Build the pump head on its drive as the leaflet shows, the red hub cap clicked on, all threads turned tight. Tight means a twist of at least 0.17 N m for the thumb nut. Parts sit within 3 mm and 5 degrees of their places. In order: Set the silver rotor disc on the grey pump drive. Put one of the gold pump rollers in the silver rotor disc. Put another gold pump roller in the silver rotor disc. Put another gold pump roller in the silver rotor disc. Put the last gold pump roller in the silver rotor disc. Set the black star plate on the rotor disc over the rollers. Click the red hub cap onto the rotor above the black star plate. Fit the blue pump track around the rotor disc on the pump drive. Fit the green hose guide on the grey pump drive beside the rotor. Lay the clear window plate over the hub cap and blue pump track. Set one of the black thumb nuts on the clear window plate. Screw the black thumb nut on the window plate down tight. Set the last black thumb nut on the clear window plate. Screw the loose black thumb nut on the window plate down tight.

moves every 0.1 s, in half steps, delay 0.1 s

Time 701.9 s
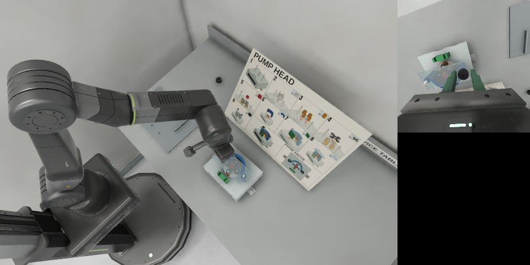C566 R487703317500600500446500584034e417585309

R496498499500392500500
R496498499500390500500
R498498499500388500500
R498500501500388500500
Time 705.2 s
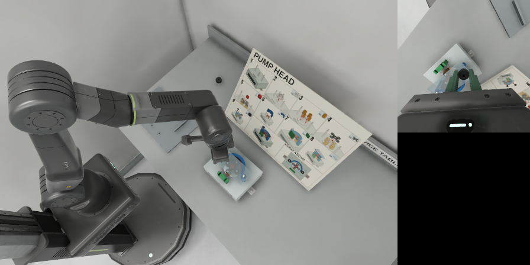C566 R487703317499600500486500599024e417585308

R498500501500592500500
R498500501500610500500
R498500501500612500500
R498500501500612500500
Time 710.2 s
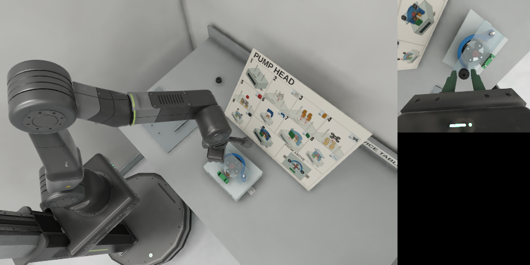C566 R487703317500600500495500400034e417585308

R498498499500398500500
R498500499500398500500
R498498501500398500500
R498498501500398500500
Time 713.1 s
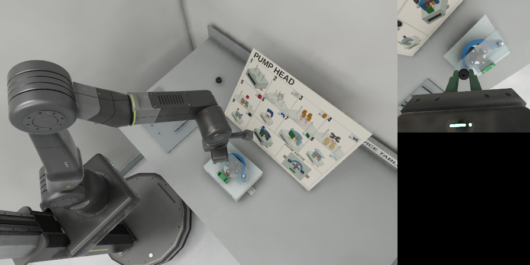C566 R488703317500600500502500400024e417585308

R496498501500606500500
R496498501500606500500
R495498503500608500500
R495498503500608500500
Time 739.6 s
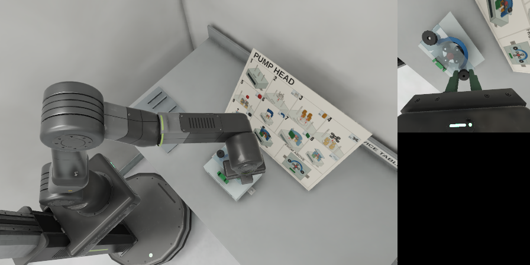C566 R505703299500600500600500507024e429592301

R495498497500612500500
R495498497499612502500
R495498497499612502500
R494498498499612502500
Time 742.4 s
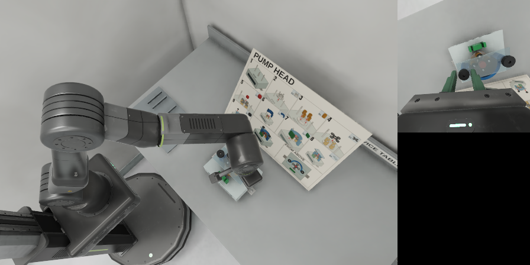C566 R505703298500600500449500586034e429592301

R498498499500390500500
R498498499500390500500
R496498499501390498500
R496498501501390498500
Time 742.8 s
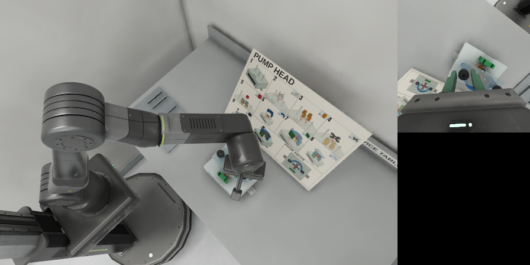C566 R505704298499600500401499511034e429592301

R496498501500390500500
R498498499500388500500
R498498499500388500500
R498498499500390500500
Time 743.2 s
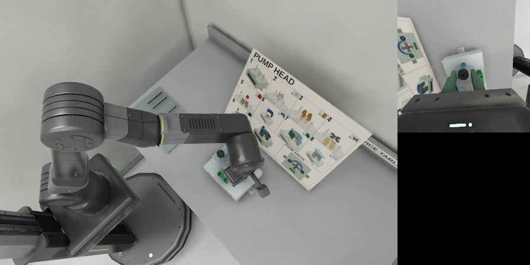C566 R505704298500600500426500433034e429592301

R498498501500390500500
R496498501500390500500
R496498501500390500500
R498498499501390498500
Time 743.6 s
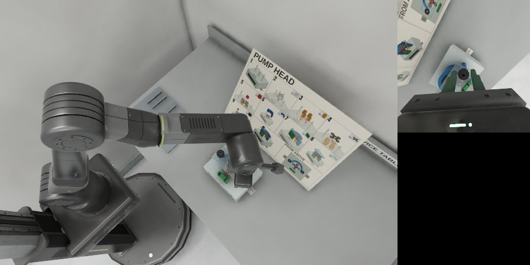C566 R505704298500600500499500400034e429592301

R498498499501390498500
R496496499500390500500
R496496501500390500500
R498498501500390500500
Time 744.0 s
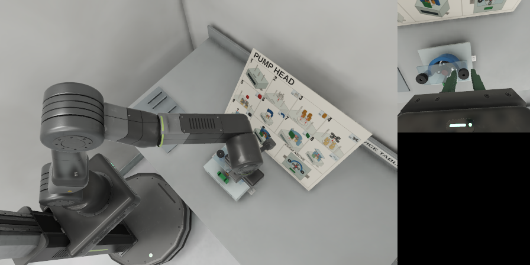C566 R505703298500600500573500432034e429592301

R498498499500390500500
R496498499501388498500
R496498499501388498500
R496498501498390499500
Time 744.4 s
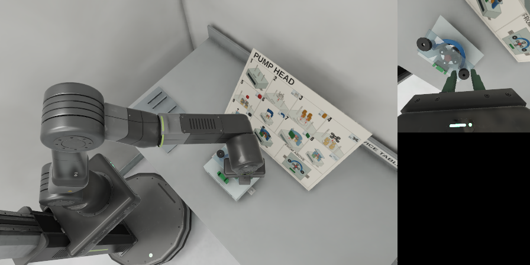C566 R505703298500600501600500509034e429592301

R498498501498390499500
R498498501500390500500
R498498499502390501500
R498498499500390500500
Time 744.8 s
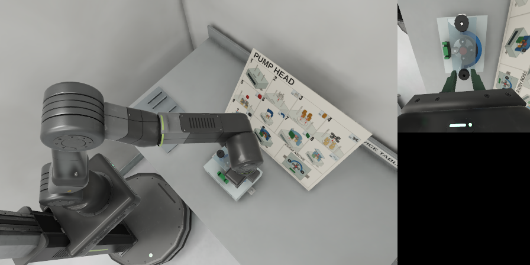C566 R505703298500600500561500580034e429592301

R496498499501396498480
R496498501501434498500
R496498499500474500500
R498498499
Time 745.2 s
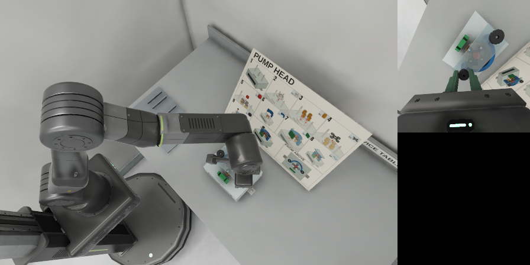C566 R505703298500600500504500600024e429592301

hold
hold
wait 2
R498498499500546500500
R498498499500592500500
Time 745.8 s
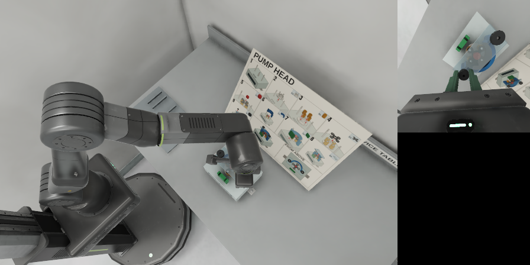C566 R505703298500600500508500600024e429592301

R498498499500610500500
R499498498500610500500
R499498498501610498500
R497498497500612500500
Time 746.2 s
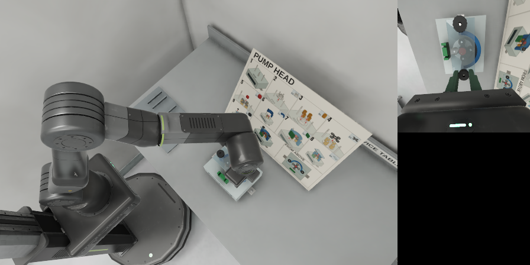C566 R505703299499600500570500571024e429592301

R497498497500612500500
R497498497500612500500
R497498497498612499500
R495498497498610499500
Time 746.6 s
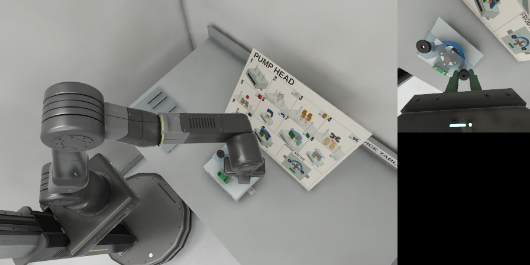C566 R505703299500600501600500495024e429592301

R495498497500610500500
R495498497500612500500
R495498497499612502500
R494498498499612502500
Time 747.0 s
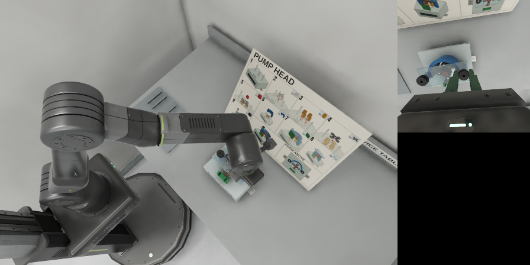C566 R506704299501600500556500417024e429592301

R494498498499612502500
R494498498500610500500
R494498498500610500500
R494498498500612500500
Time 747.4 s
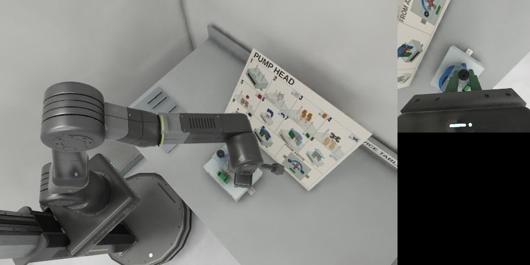C566 R506704298501600500486500401024e429592301

R494498500500612500500
R494496500502610501500
R494496500502610501500
R494496500502612501500
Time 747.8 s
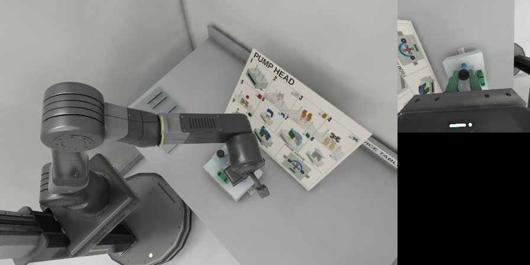C566 R506704298500600500417500444024e429592301

R496496501500612500500
R496496501500612500500
R496496501500610500500
R496496501500610500500
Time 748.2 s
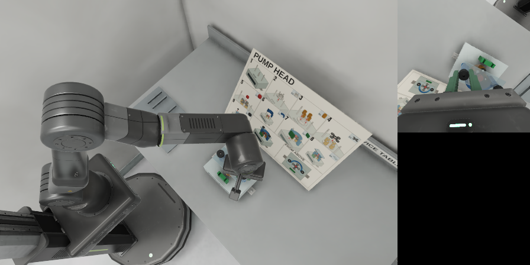C566 R505704298500600500403500524024e429592301

R496496501500610500500
R498496501502604501510
R498496501500568500500
R498496499500526500500
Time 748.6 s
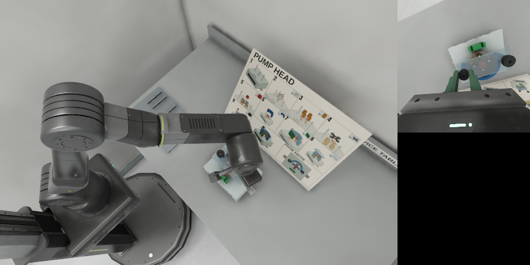C566 R505704298500600500456500590024e429592301

R498496499500506500500
hold
R496500501
hold
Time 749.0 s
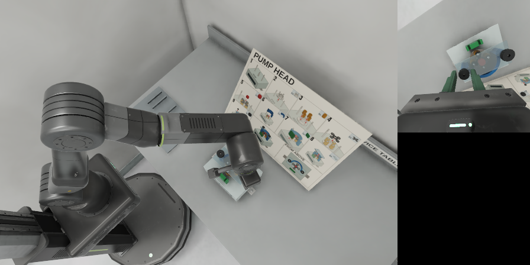C566 R505703298500600500461500592034e429592301

hold
hold
R498498499500454500500
R498498499500408500500
R496498499500392500500
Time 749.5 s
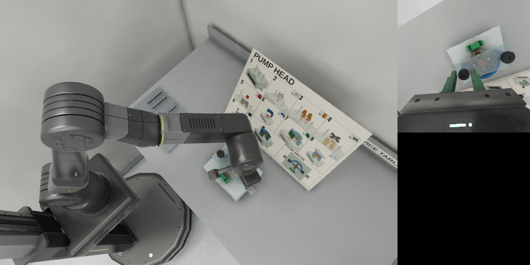C566 R505703298500600500449500586034e429592301

R496498501500390500500
R498498501500390500500
R498498501502390501500
R498498499502392501500
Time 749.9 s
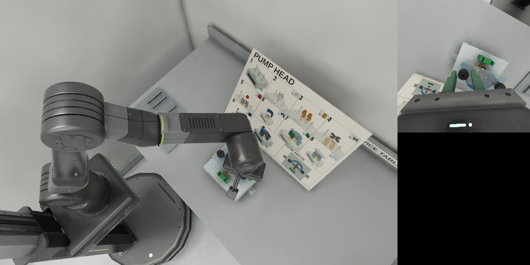C566 R505704298500600499405500531034e429592301

R496498499501392498500
R496498499501390498500
R496496501500390500500
R498498499500390500500
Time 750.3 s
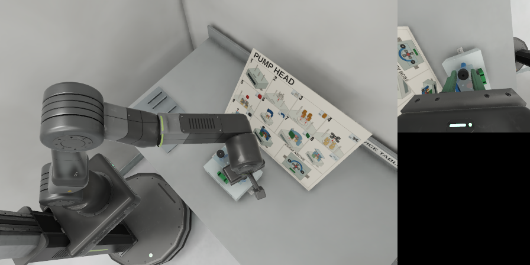C566 R505704298500600500418500443034e429592301

R498498499500390500500
R498498499500392500500
R498498501500392500500
R496498501500390500500
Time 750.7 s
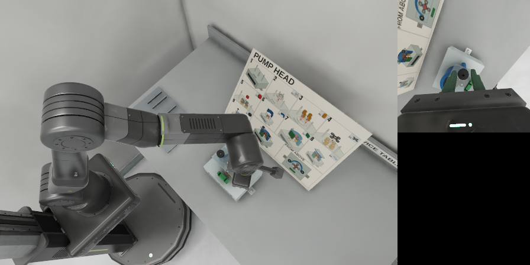C566 R505703298500600500486500401034e429592301

R496498501501390498500
R496498499501390498500
R498498499498390499500
R498498499498390499500
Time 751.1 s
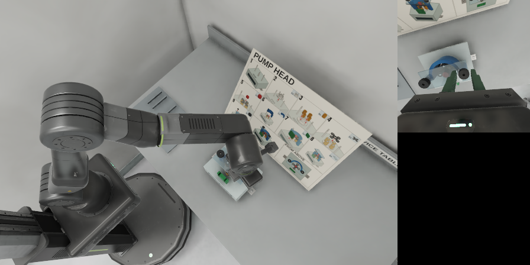C566 R505704298500600500564500423034e429592301

R498498501500390500500
R496496501500392500500
R496498501500392500500
R496498501500390500500
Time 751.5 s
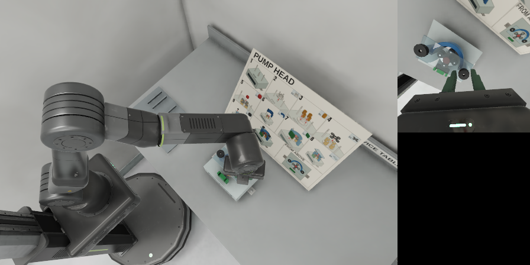C566 R505703298500600500600500495034e429592301

R498498499500398500480
R498498499501434498500
R496498499501474498500
R496498499500494500500
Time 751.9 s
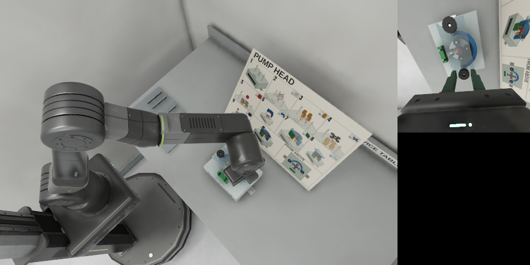C566 R505704298500600500580500559034e429592301

hold
R496498499
hold
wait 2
R496498499500544500500
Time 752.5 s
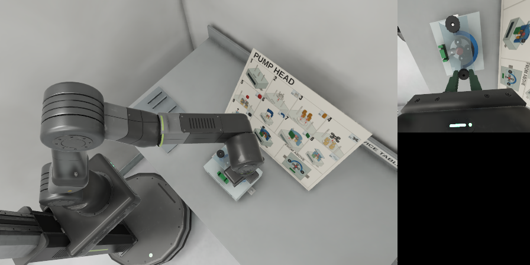C566 R505704298500600500579500562024e429592301

R496498499500588500500
R496498499500606500500
R496498499500608500500
R496498499500606500500
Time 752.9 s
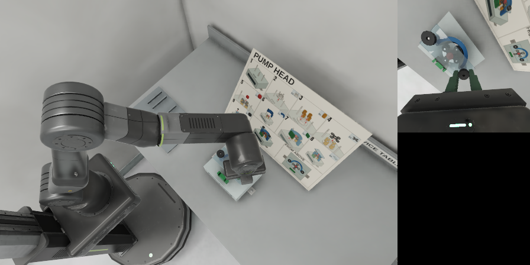C566 R505704299500600500600500505024e429592301

R496498499500606500500
R496498499500608500500
R496498499500608500500
R496498499500608500500
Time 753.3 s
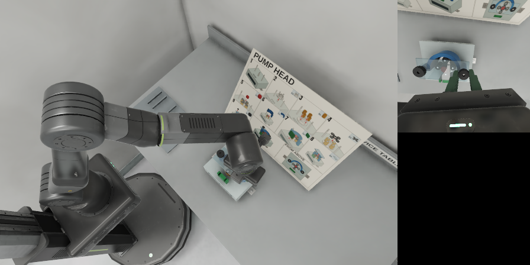C566 R505704298500600500580500440024e429592301

R496498499500608500500
R496496499500606500500
R496496499500606500500
R496496499500608500500
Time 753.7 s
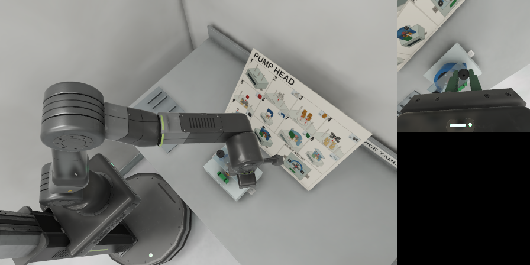C566 R505704298500600500503500400024e429592301

R496496499500608500500
R496496499500608500500
R496496499500606500500
R496496499500606500500
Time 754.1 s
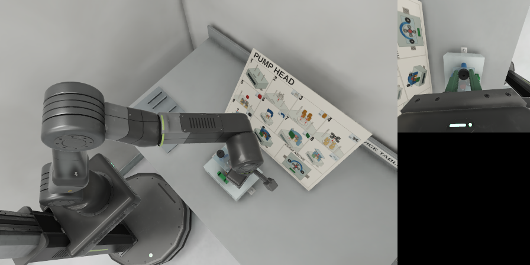C566 R505704298500600500438500421024e429592301

R496496499500608500500
R496496499500608500500
R496496499500608500500
R496496499500608500500
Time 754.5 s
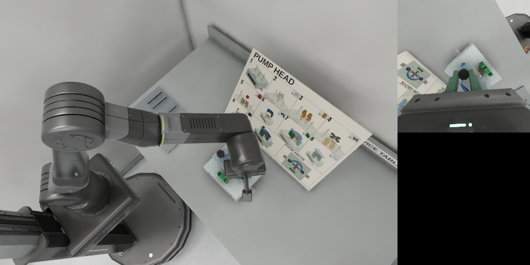C566 R505704298500600500401500489024e429592301

R496496499500600500500
R496498501500562500500
hold
hold
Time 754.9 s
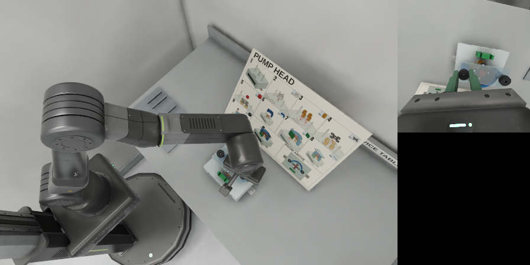C566 R505704298500600500415500553024e429592301

R498498501500502500500
hold
R498498501500502500512
hold
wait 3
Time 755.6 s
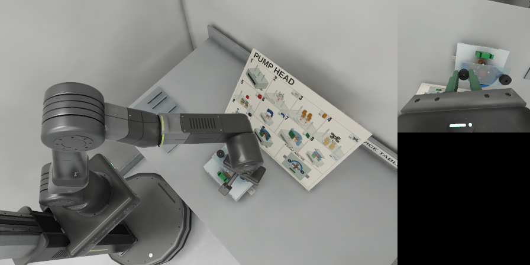C566 R505704298500600500416500554033e429592301

R496498499
hold
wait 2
R496468499
R494438498501500498511
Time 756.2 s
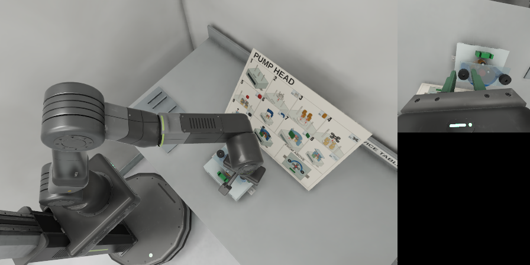C566 R505704298499600500416500554036e429592301

R488414491
R478406482500500500521
R469412471
R461428467500500500513
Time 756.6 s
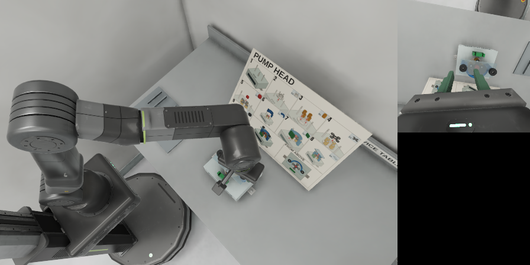C566 R502685295500600500416500554057e420586299

R465450470
R475470479
R488490491
R496500499
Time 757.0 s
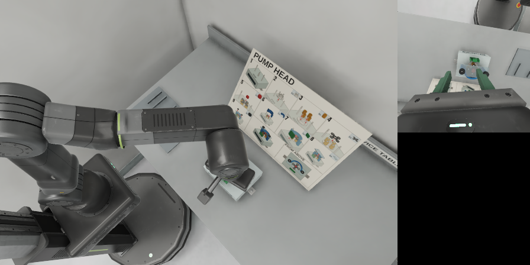C566 R496675290500600500416500554060e411581295

hold
hold
hold
hold
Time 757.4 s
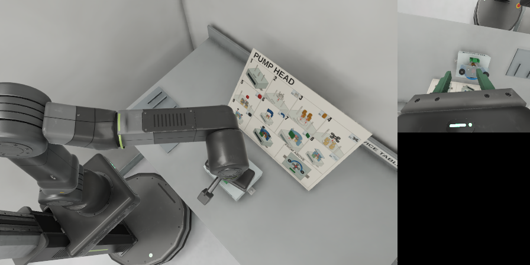C566 R496676290500600500416500554060e411580295

hold
hold
hold
hold
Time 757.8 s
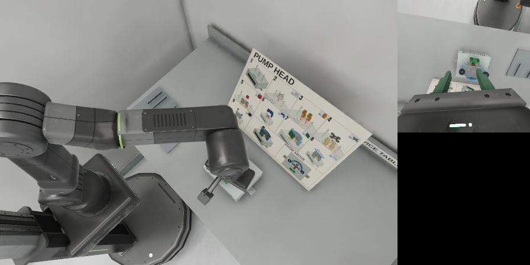C566 R496676290500600500416500554060e411580295

hold
hold
hold
hold
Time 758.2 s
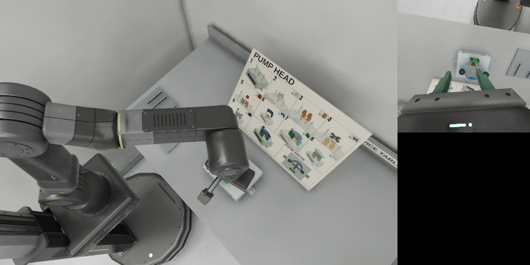C566 R496676290500600500416500554060e411580295

done
